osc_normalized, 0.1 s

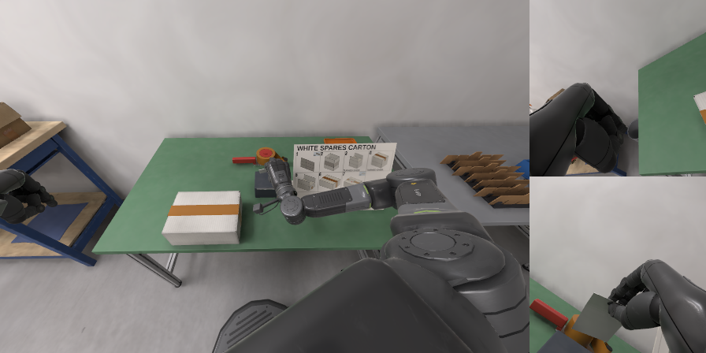R 494 -283 213, 80 -18 -58, 56 -13 82, 0, tips 15 43 124, 22 52 126, 4 53 125, -12 48 121, -27 49 109. L 467 266 380, 30 -4 -95, -94 16 -30, 0, tips 21 -44 80, 17 -47 124, 6 -44 74, -10 -40 66, -22 -39 59. Base. Head -28 46. Camera 62 -37 692, 61 -32 -73, -47 -88 0

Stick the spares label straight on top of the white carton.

[0.000, 0.000, 0.000, 0.000, 0.000, 0.000, 1.00, -0.003, 0.013, -0.005, -0.003, -0.007, -0.005, 0.003, -0.006, -0.007, 0.000, 0.000, 0.000, 0.000, 0.000, 0.000, 0.000, 0.000, 0.000, 0.000, 0.000, 0.000, 1.00, 0.000, 0.000, 0.000, 0.000, 0.000, 0.000, 0.000, 0.000, 0.000, 0.000, 0.000, 0.000, 0.000, 0.000, 0.000, 0.000, 0.000, 0.000, 0.000, 0.000]
